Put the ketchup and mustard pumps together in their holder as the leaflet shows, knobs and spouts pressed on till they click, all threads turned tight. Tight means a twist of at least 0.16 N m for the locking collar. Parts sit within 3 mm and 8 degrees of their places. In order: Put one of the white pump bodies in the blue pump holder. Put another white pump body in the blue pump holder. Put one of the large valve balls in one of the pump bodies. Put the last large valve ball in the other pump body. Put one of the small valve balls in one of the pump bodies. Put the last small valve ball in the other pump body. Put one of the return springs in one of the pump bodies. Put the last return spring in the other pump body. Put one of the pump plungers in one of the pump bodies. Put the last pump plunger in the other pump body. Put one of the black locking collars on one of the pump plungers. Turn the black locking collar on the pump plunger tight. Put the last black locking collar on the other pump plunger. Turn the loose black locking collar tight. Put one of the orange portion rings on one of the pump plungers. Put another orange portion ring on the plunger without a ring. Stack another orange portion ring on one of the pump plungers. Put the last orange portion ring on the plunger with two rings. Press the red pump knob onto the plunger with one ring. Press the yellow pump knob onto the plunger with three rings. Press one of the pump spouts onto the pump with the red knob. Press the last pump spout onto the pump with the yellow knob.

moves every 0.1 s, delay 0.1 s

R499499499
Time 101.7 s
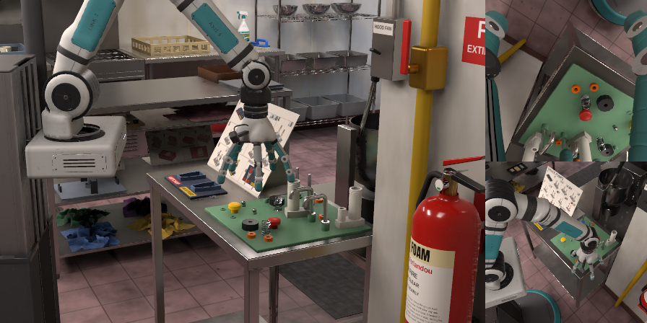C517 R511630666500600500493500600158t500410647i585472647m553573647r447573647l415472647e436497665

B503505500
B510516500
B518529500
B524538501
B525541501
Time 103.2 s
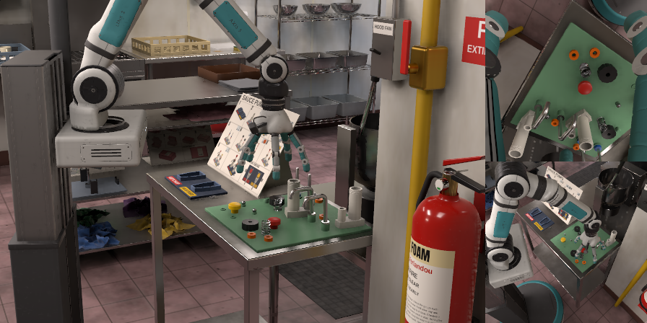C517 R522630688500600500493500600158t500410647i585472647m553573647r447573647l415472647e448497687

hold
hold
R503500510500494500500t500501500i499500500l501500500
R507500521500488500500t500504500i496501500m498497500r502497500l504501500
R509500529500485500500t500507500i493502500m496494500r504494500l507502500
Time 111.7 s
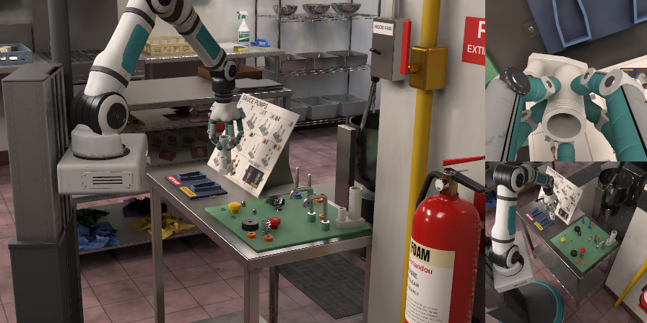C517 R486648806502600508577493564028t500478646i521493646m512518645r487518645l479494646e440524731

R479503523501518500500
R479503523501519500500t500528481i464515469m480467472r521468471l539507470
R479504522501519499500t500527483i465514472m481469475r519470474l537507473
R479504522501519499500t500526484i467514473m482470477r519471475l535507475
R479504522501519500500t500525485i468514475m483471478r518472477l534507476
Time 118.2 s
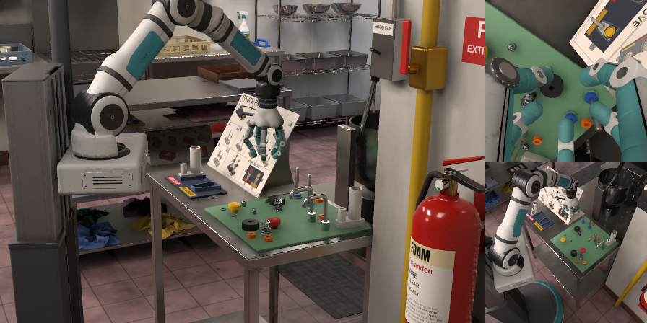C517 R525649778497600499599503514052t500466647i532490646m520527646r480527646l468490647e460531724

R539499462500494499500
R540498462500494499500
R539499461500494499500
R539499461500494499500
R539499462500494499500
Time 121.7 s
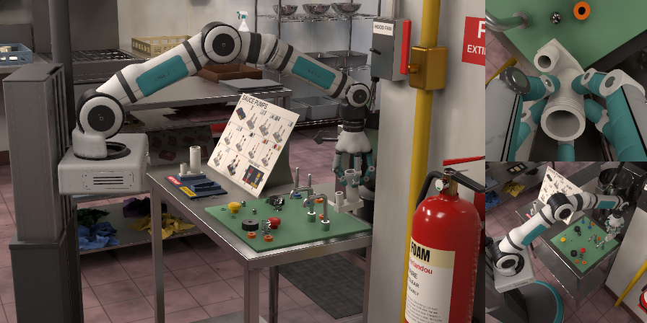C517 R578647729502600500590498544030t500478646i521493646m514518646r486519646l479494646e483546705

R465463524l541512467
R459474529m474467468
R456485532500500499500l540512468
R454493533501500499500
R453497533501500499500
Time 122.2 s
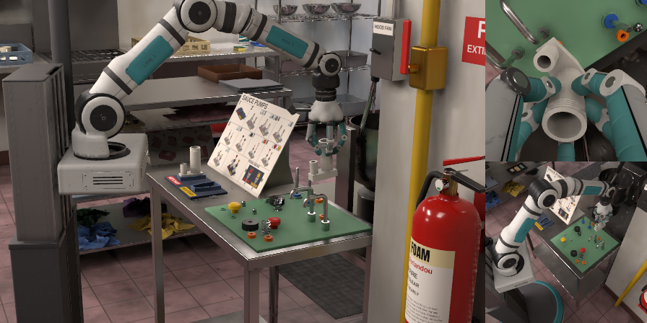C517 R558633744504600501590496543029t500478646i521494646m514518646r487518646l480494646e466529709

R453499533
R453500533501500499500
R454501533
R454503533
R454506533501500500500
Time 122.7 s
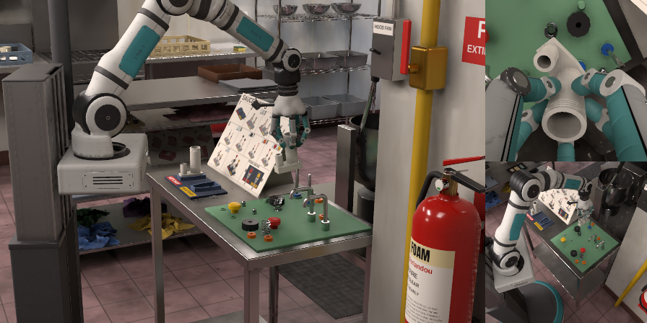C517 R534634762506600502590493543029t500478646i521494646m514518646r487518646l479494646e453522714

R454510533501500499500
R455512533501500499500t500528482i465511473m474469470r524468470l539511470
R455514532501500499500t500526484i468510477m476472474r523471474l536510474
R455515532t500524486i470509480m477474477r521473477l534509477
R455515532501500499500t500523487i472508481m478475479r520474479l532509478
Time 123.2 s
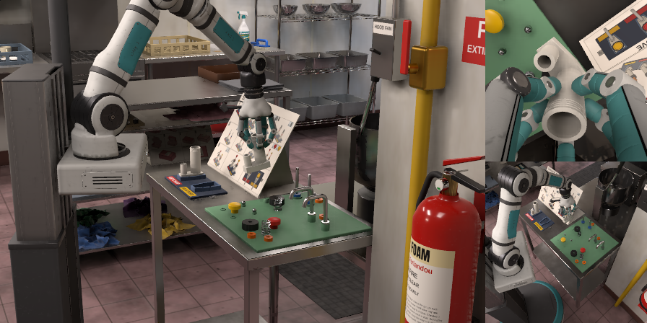C517 R510641780508600503590491543029t500478646i521494646m514518646r487518646l479494646e444520720

R455516532t500522488i473508483m479476480r520475480l531508479
R455516531501500499500t500521488i474507484m480477481r519476481l530508480
R456516531t500520489i475507485m480478482r519477482l529508481
R456516531502499499500i476507485m481479483r518478483l528508482
R458518530t501519490i477506486m481479484r518479484l527508483
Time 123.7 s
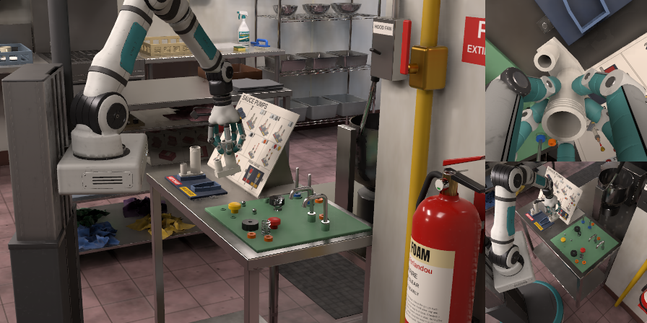C517 R486650798510599504590489543029t500478646i521494646m514518646r487518646l479493646e437522730

R468520522i478506487m482480484r517479484
R481519513t501518490l526507484
R492512505t501518491i479506488m482481485r517480485
Rl525507485
Rt501517491
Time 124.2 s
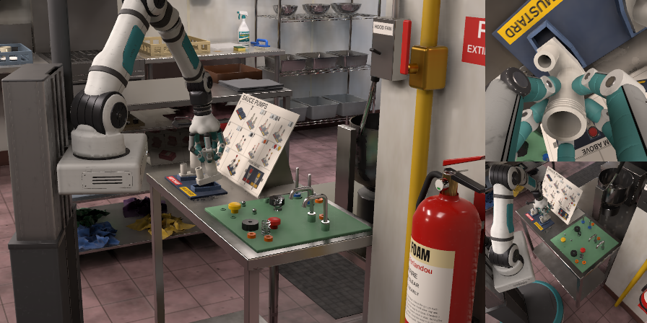C517 R475659807511599505589488544030t500478646i522494646m514518646r487519646l479493646e435526737

Rt501517491r516481486
R499499499t501516492i481505490m483482487r516482487l524506486
R500503499497500504500t501516492m483483487r515482487
R501506499494499508500t501516492l523506487
R501506499495499507500t501515492m484483487r515483488
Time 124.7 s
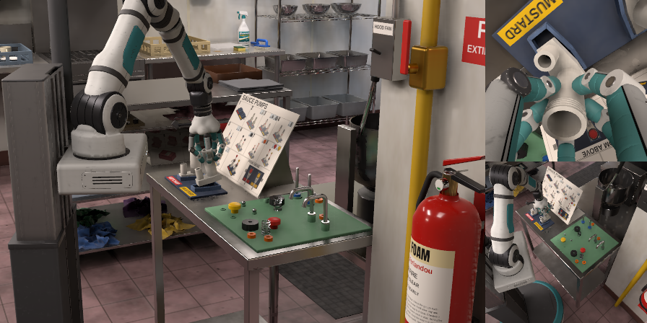C517 R475660807507600502590493544030t500478646i522493646m514519646r487519646l479493646e438529739

R499504499
R497502497t501515492i482504490l522506487
R496500497t501515493m484484488l522506488
R496499498t501515493
R497499498t501515493
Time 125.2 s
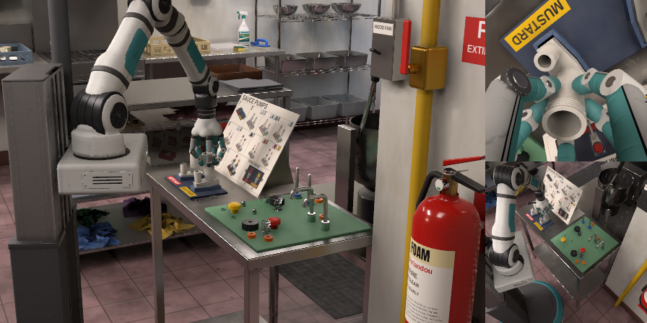C517 R474662806503600499589498545030t500477647i522493646m514518646r487519646l479493646e438530740

R499500499499500501500t501515493i483505491r514484489
R501502500498500503500t501514493i485504492m485485489l521506488
R503503501498500505500t501514493i486504493m485486489r513485490l520505489
R505504501498500506500t501513493i486503493r513486490
R505504501498500506500t501513494m486487490l519505490
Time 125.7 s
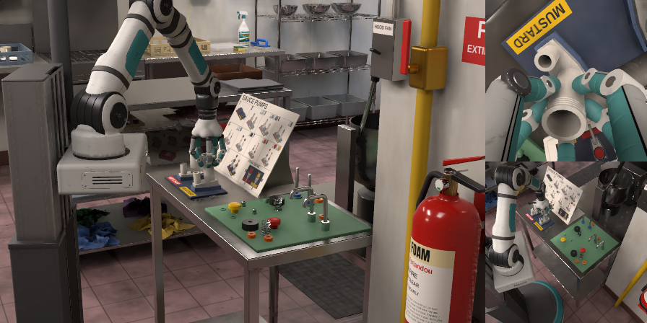C517 R474664807497600496589504545030t500477647i522493646m514519646r487519646l479493646e441533742

R504504501498500505500t501513494r513486491
R502503500t501513494
R500503499t501513494
Rt501512494
Rt501512494i487503494r512487491
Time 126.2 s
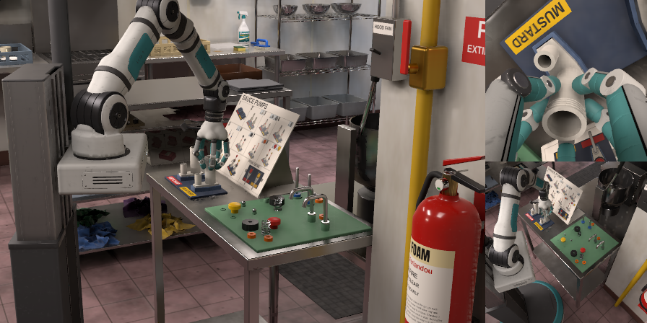C517 R476666807492599494589510545030t500477647i522493646m514519646r487519647l479493646e443535744

Rt501512494l518505490
Rt501512494
Rt501509495i490502495m489490493r510490493l514504493
Rt500503499i496501499m496496498r503496498l505501498
Rt500499500i501500500m500501500r500501500l499500500
hold
Rt500499500m500501500r500501500
Ri501500500m500501500r500501500l499500500
Rt500497500i503499500m502502500r498502500l498499500
Rt500493500i507497500m504506500r496505500l493497500
Ri507497500m505507500r495506500l492497500
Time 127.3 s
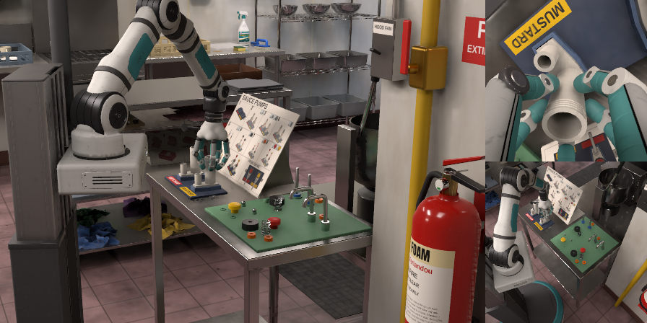C517 R476666807492599494589510545037t500474647i525493647m516521647r485522647l476493647e443536744

R499498499i504498500m503505500r497504500l494498500
R499489499m500501500
R499478499t500502500i499500500r501499500l501500500
R505469494t500506500i496501500m497496500r503495500l505502500
R514466487500500501500i492502500m495494500r505493500l508503500
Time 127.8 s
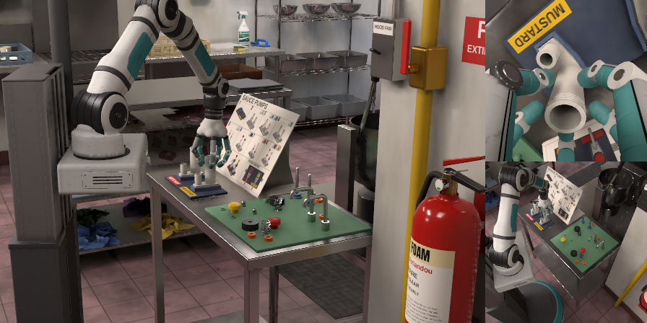C517 R476660807492600494589510545047t500469647i530490647m519526647r481526647l470490647e442532741

R525473478500499502500t500506500i490503500m494492500r504495500l505502500
R535486470500499503500t500506500i501500500m497495500r504495500l506502500
R540496465501499503500m497495500r503496500l505501500
R542499464501498503500t500506497i492503496m495494496r505492496l509503496
R541500464501498503500t500501500i498501500m499499500r501498500l501500500
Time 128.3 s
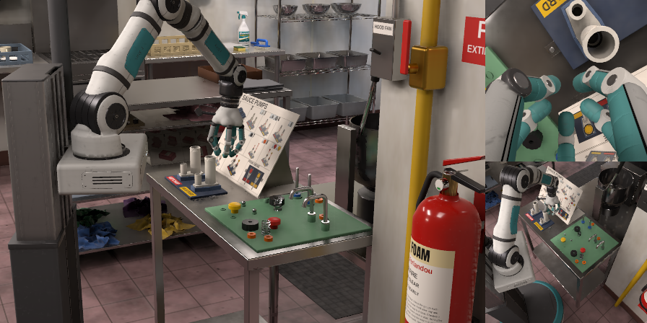C517 R492651793488599496588513546028t500478647i526491647m514518647r487518647l479493647e449529731

R541500465501499503500i496501500m499499500l501500500
R541499465500499503500t500500501i499500500m500499500r501500500l500500501
R541499465500498502500t500499500i499500500m500500501r500501500l499500500
R541499465501498502500t500501500i498501500
R541499464501499502500
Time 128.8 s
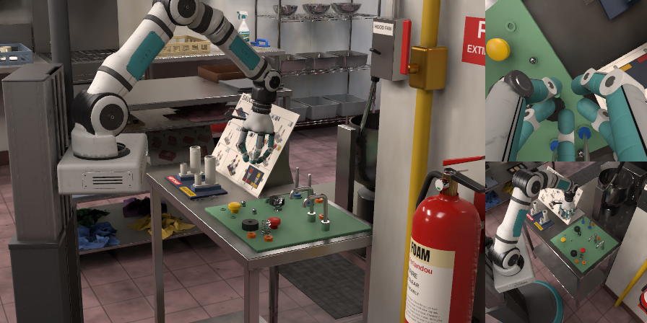C517 R515652775482598496585517549024t500479647i521493646m512516646r489516646l481494646e461532724

R541499464500499503500
R541500464500499503500l500500501
R541500465501499502500
R541499465501498502500
R541499465500498503500t500499500
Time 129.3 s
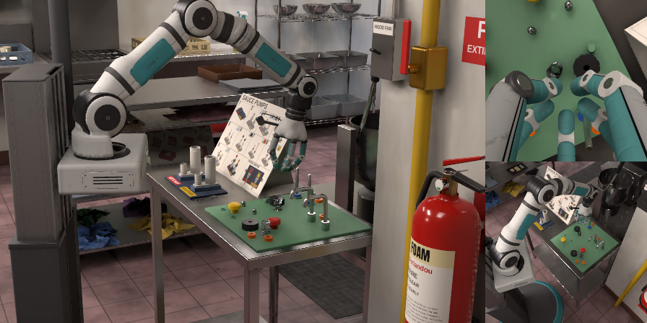C517 R537652756477597498583521551024t500480647i520494646m512516647r488517646l480494647e474541717

R541499465500499503500
R541500464501499502500
R541500464501499502500
R534500468501499501500
R518500482500499500500
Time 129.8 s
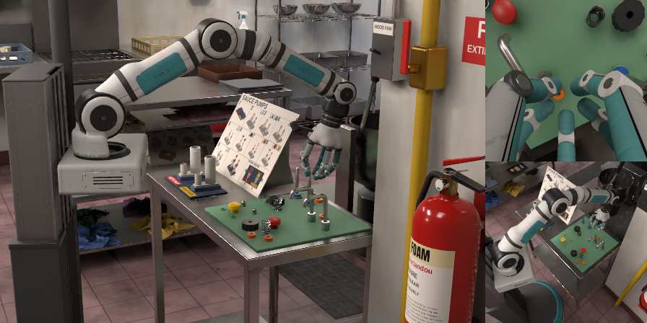C517 R560652738471596499581525553025t500479647i520494646m512516647r488517646l480494647e487556710

R504499494
hold
hold
hold
R500499490497503498500
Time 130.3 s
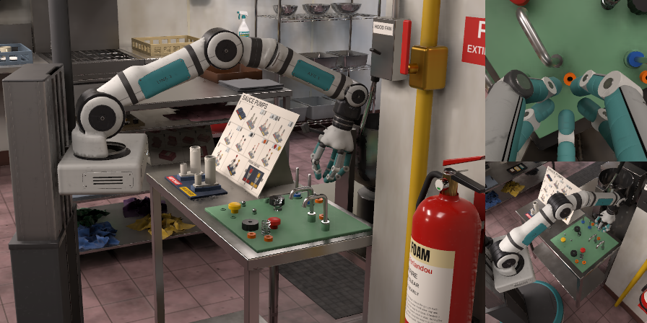C517 R562652735471596498580525554025t500479647i520494646m512516647r488517646l480494647e488557709

R502501482494505497500
R502510482491507496500
R501521487489509495500
R500528491488509496500
R500528493488509496500
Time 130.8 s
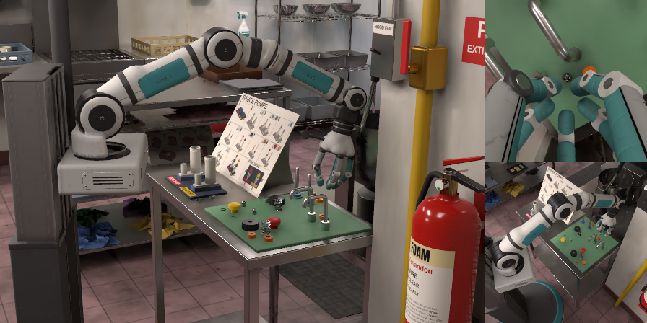C517 R564658728477596487588527540025t500479647i520494646m512516647r488517646l480494647e489558710

R500524495490507497500
R499518496492506497500
R499510497
hold
R499499499500500500500
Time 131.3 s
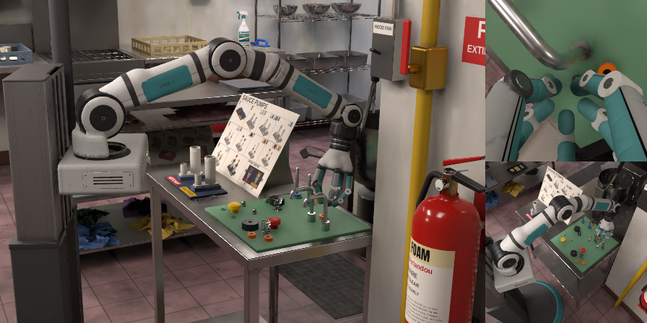C517 R564669726479595476592528527025t500479647i520494646m512516647r488517646l480494647e490564713

hold
hold
R498507500502500498500
R497517500505500496500
R497523500505500496500
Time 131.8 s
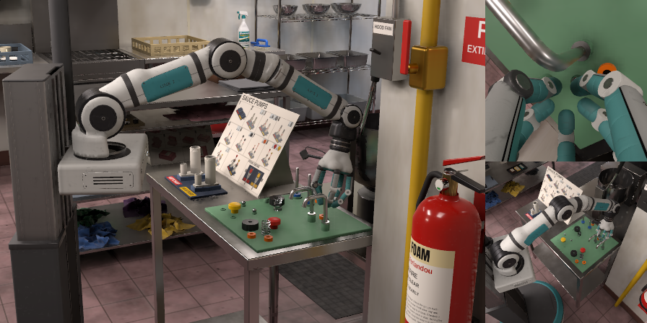C517 R564671727480595478593526527025t500479647i520494646m512516647r488517646l480494647e490563712

R498523499503500496500
R499518499502500498500
R499512499t500502499i499500500m498498499r501499500l503501499
R499507499t500506499i496501500m497496499r502496500l506502499
R498504498t500505500m497496500l505502500
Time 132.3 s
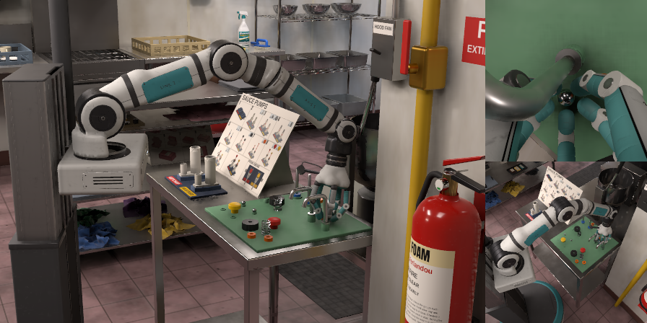C517 R564681727484597482594521528024t500480646i519494646m511516647r489516646l481494647e491566712

Rt500504500i496501500r502496500
Rt500501499i497501498m499498499r502497498l503501498
Rt500505496i493502495m495494495r505493495l509503494
Rt500509494i488504492m492489492r508489492l514504491
R499500499m492489492
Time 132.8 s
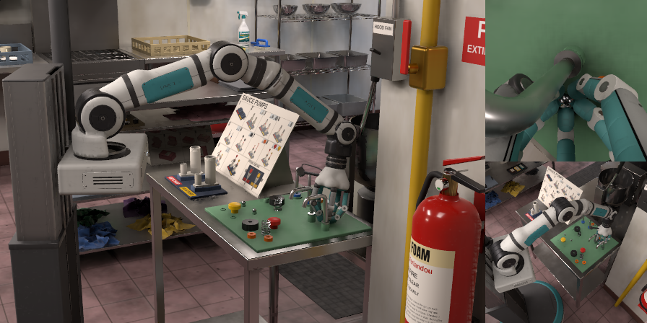C517 R563682727484597482594521528014t500484645i515495645m509512645r491512645l485495646e491566712

hold
R499494499i490503495r507491494
R499484499
R499475499500499499500
R499471499501499499500
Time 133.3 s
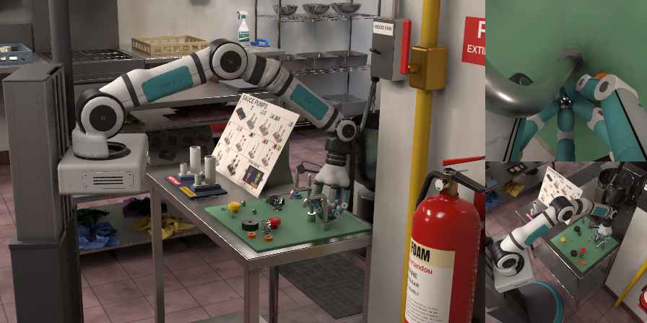C517 R563676727484597482594520529013t500485645i514495645m509512645r491511645l486495645e490562712

R498471499
R499471499501500499500
R498468500501499499500
R496463502
R488462510501499499500
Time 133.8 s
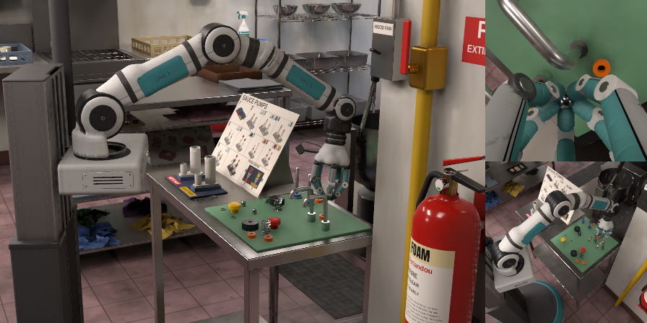C517 R563660727486598484593518530013t500485645i514495645m509512645r491511645l486495645e485551710

R477465522502499499500
R468474533502499499500
R463487538502499499500
R461496540502499499500
R460498541502499499500
